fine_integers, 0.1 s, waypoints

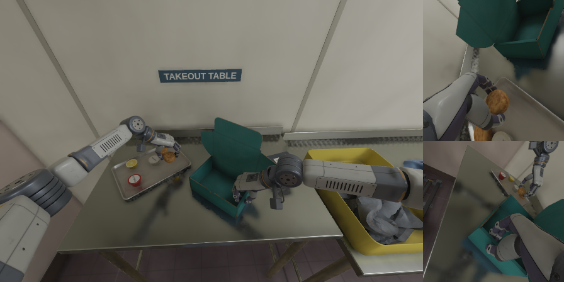R 454 -135 68, 0 -1 -100, 42 91 -1, 6, tips 17 36 125, 24 59 125, 6 56 125, -10 40 60, -21 40 54. L 689 173 75, 9 2 -100, -31 95 -1, 51, tips 16 -14 124, 23 -80 126, 6 -79 125, -10 -42 58, -21 -41 52. Camera 135 -5 615, 77 -3 -64, -4 -100 0
45360,-13508,6791,6834,30659,-88,607,1685,3619,12475,2424,5864,12516,634,5587,12484,-966,3974,5964,-2142,4006,5394,68941,17274,7484,-4754,30152,113,5086,1551,-1389,12410,2320,-8039,12556,597,-7911,12525,-1037,-4176,5769,-2148,-4095,5242

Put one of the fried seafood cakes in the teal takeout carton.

47721,-11942,6779,3021,31269,-97,0,1587,4457,12233,2316,5431,12420,621,5409,12402,-972,3979,5849,-2133,4085,5252,65623,22747,10106,-4894,30138,239,3535,1599,-2017,12347,2293,-7728,12563,598,-7408,12524,-1018,-4163,5772,-2095,-4088,5242
